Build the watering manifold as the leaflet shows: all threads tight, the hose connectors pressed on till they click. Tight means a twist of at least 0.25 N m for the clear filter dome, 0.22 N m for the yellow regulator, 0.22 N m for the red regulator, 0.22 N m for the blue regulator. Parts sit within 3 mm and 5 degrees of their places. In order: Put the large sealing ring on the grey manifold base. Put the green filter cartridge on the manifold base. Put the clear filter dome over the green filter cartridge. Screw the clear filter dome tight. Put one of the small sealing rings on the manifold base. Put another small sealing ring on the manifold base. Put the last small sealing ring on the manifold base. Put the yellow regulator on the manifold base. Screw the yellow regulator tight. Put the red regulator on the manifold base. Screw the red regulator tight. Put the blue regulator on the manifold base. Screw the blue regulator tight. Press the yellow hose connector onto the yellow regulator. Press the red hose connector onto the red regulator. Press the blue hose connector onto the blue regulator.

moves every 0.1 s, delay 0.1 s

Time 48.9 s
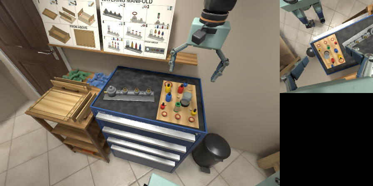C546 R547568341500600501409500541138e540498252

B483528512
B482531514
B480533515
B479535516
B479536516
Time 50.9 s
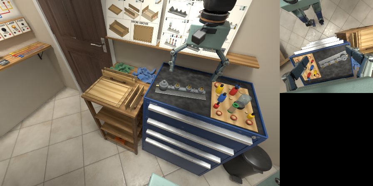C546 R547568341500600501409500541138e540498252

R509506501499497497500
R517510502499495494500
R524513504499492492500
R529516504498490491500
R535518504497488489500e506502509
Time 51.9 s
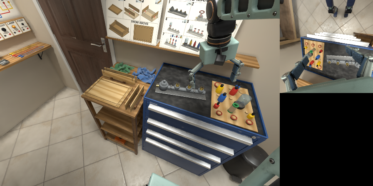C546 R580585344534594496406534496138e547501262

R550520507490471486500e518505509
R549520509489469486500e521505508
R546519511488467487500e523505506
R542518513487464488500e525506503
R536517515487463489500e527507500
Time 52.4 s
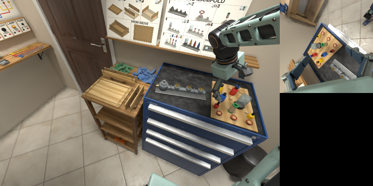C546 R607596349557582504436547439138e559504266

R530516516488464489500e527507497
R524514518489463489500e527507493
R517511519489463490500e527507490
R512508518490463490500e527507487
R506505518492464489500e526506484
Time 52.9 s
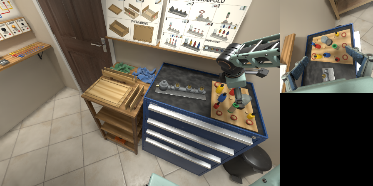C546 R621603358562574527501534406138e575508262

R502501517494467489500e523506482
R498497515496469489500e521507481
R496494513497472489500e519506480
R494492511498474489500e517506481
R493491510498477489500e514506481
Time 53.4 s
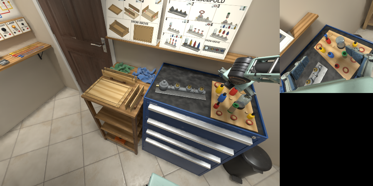C546 R621603366553566554560516421138e586511252

R493491507499480490500e512506483
R493491505500483491500e510504484
R494491504500487492500e508504487
R495493503500491494500e506503490
R497496502501494497500
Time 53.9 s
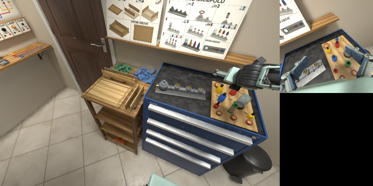C546 R617597369544559568583502445138e590513245

R499498500501497498500
R500499500500499499500
hold
hold
hold
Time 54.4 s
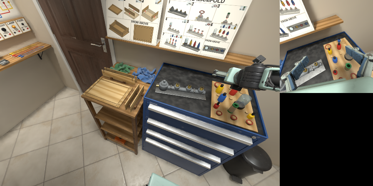C546 R617596369543557570586500448138e590514244

R503501504500499501500
R507503511499498502460
R513508521498497502460
R517514529498496501460e520518524
R521519536497496501460e524525529
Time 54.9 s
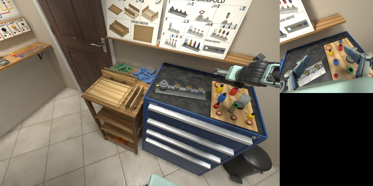C546 R622600378538560570588500452119e596518250

R524521540497495502460e522528533
R524521541497494502469e520530533
R524521539497495501500e520534532
R522524535497496501500e520537529
R518527530498496501500e517537525
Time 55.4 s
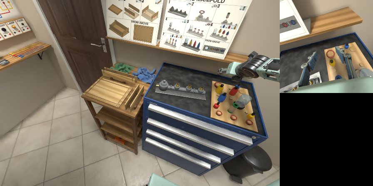C546 R635613399529566569592500461074e607536268

R513526521499497500500e512530519
R509523513500498500500
R506523508500499500500
R504524506
R501525504
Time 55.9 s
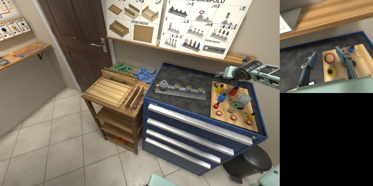C546 R640627406526568569593501464074e612549276

R501524501
R500520500
R500514500
R500507500e503506500
R500503499
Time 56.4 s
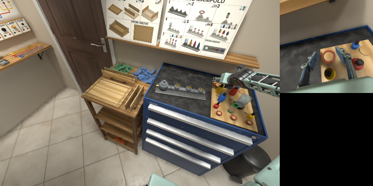C546 R640636407526567569593500464074e612553279

hold
hold
hold
R500496500499501500500
R500492500498502500500
R500491499497506501500
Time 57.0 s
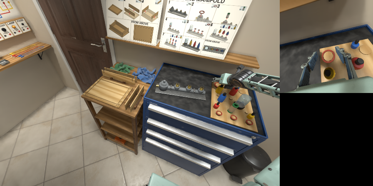C546 R640635406527568568593500463074e612552279

R501494498496510502500
R500498498496510502500
R500503498496508502500
R500508499497505501500
R500510500
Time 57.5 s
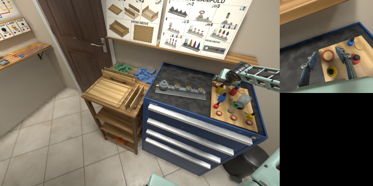C546 R640634405534573559586500450074e608550283

R500507500500501500500
hold
hold
hold
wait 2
R500504500
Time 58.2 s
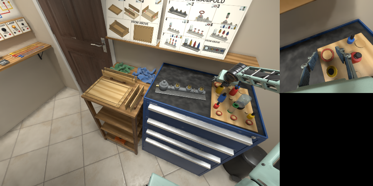C546 R640636405535573558586500448074e608550284

R500508501499500500500
R500509501
R500508500
hold
R500502500
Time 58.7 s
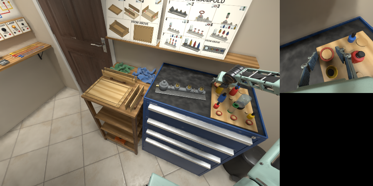C546 R640640406535574558586500448074e608552286

hold
hold
hold
R500500500500500500473
hold
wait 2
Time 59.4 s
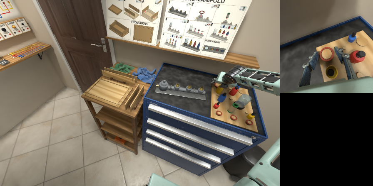C546 R640640406535574558586500448057e608552286

hold
hold
R500496500
R500491500501501500500
R496482500e500494495
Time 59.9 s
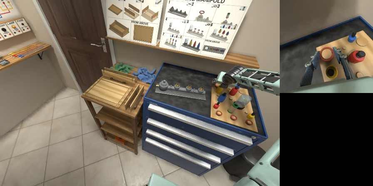C546 R640639406535574558586500448056e608551285

R490474499500499500500e498488492
R479473498499497500500
R463478498500495500500
R453486498500494500500
R449492498500493500500e490484498
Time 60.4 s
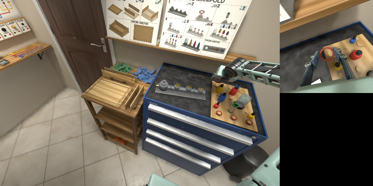C546 R628627405533573560588500452056e603541282

R448495498499493501500e491487499
R448497497499493501500e489487501
R448496497500493500500e488488502
R447496497500493500500e488489502
R447496497499493501500e488490504
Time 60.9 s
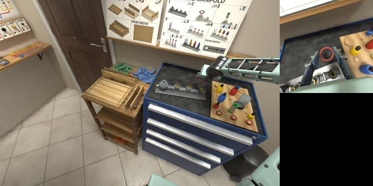C546 R596624404523573564594500466056e597534282

R449496497499493501500e488491505
R447496497500493500500e487492506
R448496497500493500500e487493507
R448495497500493500500e486494508
R449495497500493500500e486495508
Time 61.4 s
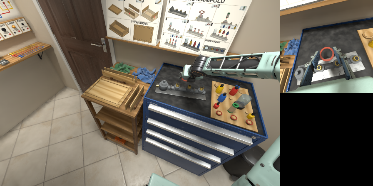C546 R570622403516573566597500477056e590529286

R449497497500493501500e486497509
R452497498500494501500e487498510
R460500498500495500500e489500510
R470502498500496500500
R481505499500497500500
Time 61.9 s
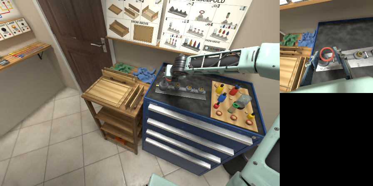C546 R545620402508573567599500487056e583528291

R490508499500498500500
R496509500
R498504500
hold
hold
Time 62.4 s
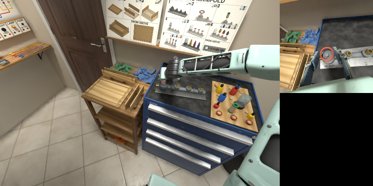C546 R541623402507573568599500490056e582529293

hold
hold
R500502500
R500504499
R500505499499499500500
R499505499
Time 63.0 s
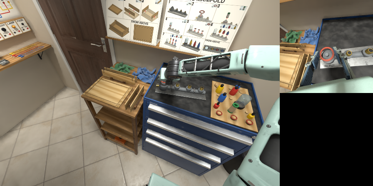C546 R541624402507574567600500490056e582530293

R499505499
R499506499
R500506499
R500506500
R500505500
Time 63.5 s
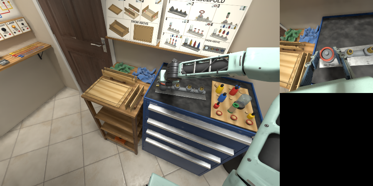C546 R540628401506574567600500491056e583531295

R500505500
R500506500
R500506500
R500504500
hold
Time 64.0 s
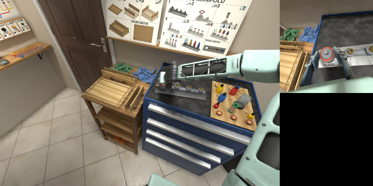C546 R540630401506574567600500491056e583533296

hold
R500502500500500500515
hold
hold
hold
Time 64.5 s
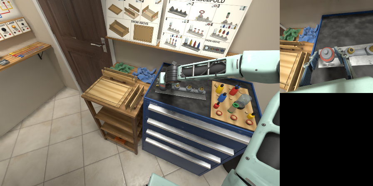C546 R540631401506574567600500490071e583533296

R500497499e502500499
R500493496e501496496
R502488491500501500500e500490490
R509482484500502500500e501483481
R519479479500504500475e503478472
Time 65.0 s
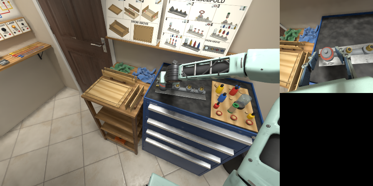C546 R542625397507573567599500489071e584529291

R531484476501506500500e506480469
R541491476502508500500e509484468
R547497477503509499500e511489470
R547500479502509499500e511492474
R548501479502509499500e511494475
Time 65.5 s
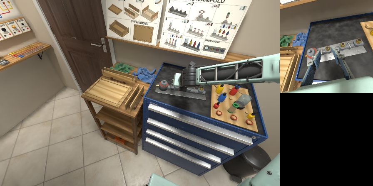C546 R563621384518571569597500475046e588521275

R548501479502509499500
R548501478502509499500
R547501479502509499500
R548501479502509499500e512501476
R547501479502509499500
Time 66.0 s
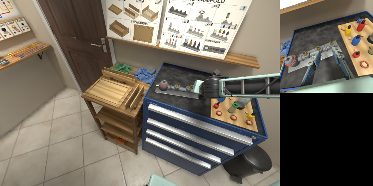C546 R590621372530567568591500459046e594519261

R547501479503509498500
R548500479503509498500
R547500479502509499500e509504479
R547501479502509498500e510505480
R546501480502509498500e509506482
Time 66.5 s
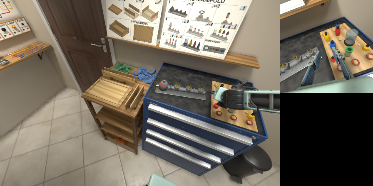C546 R616621360543563565583500445046e599521248

R542502482502508498500e508506484
R534503485501506499500e508507487
R526504488501505499500e508507491
R514506494
R505507498
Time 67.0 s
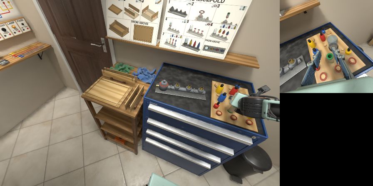C546 R633624352550561561577500437046e603525242

R501504499500501500500
hold
hold
R500500501
hold
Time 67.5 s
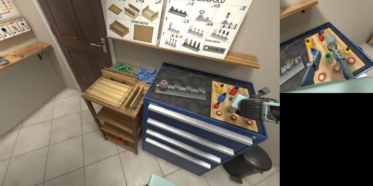C546 R633624352551561561577500436046e604525242

hold
R500507499
R501514499500500499500
R501520500
R501524500
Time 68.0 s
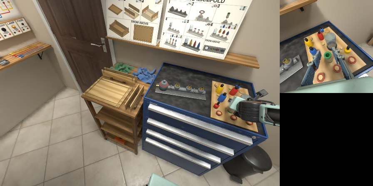C546 R633630352551561561577499436046e608530244

R500521500
R500517500
R500509500
hold
hold
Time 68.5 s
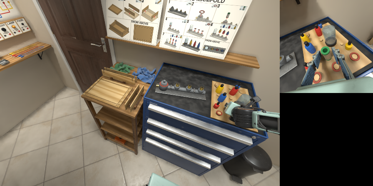C546 R633637352551560561577499436046e613537246

hold
hold
R500500500501500500476
hold
hold
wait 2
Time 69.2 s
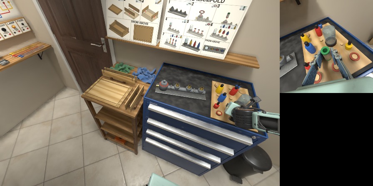C546 R633637352551560561577500436028e614537245

R500500500
R500496500500500500493e499498497
R500490500500499501504e496493494
R497480501e488483494
R492469504500498500500
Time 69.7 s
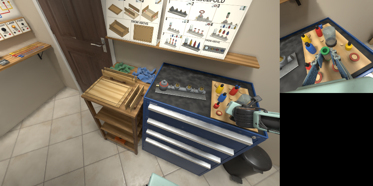C546 R633634352550560562577501436028e611534243

R480468509500496500500
R467474516500494500500
R458482522500493500500
R453489525500491500500e490492519
R451494525500491500500e495498520
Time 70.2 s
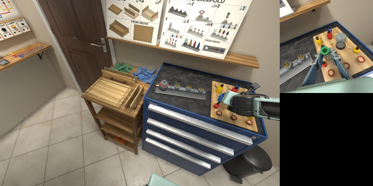C546 R617620360544560567583501444028e600522248

R451495525500491500500e495500522
R451495525500490500500
R451494525500490500500
R451494525500490500500
R451494525500491500500e492502525
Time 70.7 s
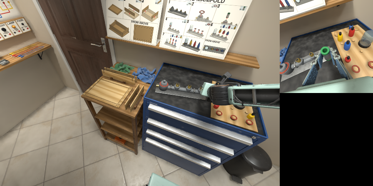C546 R590617375532560573592500460028e596521262

R451494525501491500500
R451495525501490500500
R451494525500490501500
R451494524500491501500e489505525
R452494523500491500500e490507526
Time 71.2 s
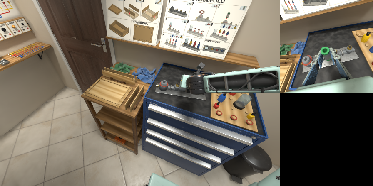C546 R563614389519560578597500476028e590523276

R454496523501491500500e489508525
R460498520501492500500e490508523
R470501515500494500500e493508518
R480504510500496501500
R489508505
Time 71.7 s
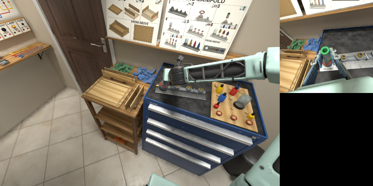C546 R542613400508560579599500490028e585527287

R496508502
R499504501500499500500
hold
hold
hold
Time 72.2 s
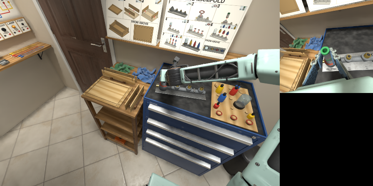C546 R540616401507560580600500491028e586528289

hold
R501501500
R501503502500501500500
R501504503
R501505503499501499500
R501505502
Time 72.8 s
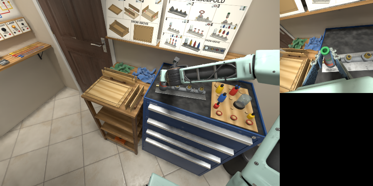C546 R540617402508560579600500490028e585530291

R500505501
R501505500
R500506500
R500506500
R500505500
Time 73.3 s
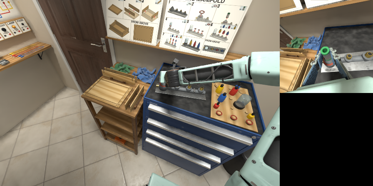C546 R541620402508561579599499490028e586531292

R500505499
R500506500
R500506500
R500505500
R500505499
